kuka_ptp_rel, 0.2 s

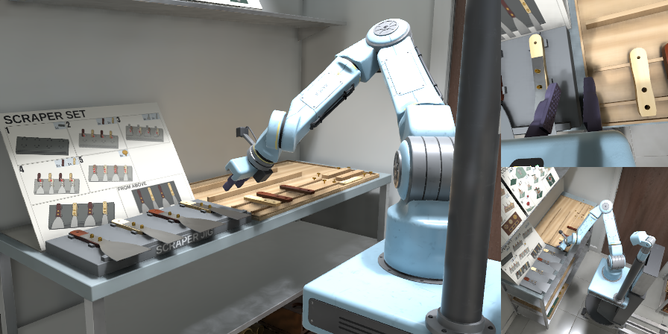R joints 57 55 71 137 63 -59 121, 541 -31 82, 70 1 -71, 1 -100 0, 32. Torso joints 522. Base. Camera -248 843 363, 64 -74 -20, -76 -65 0

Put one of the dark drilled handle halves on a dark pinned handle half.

PTP_REL {A1 7.80, A2 0.87, A3 -0.09, A4 -1.11, A5 -3.75, A6 6.60, A7 -7.09}
SET_torso({t1 1.5})
